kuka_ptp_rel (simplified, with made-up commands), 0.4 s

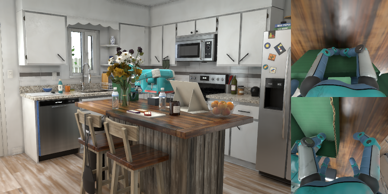R joints 115 24 -101 105 -84 50 146, 377 52 1014, 18 20 -96, -73 69 1, 88, tips 0 -51 123, 51 0 123, 0 51 123, -50 0 123. L joints 91 36 -90 87 -83 74 110, 484 97 961, 0 0 -100, 73 68 0, 17, tips 0 11 113, 6 0 120, 0 -20 119, -18 0 118. Torso joints 489. Base. Camera 2311 2411 1340, -65 -75 -12, -75 66 0

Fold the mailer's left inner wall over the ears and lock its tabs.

R: PTP_REL {A1 -0.06, A2 -0.31, A3 0.02, A4 -0.26, A5 -0.04, A6 0.00, A7 0.08}
R: GRIP(88.6)
L: GRIP(2.9)
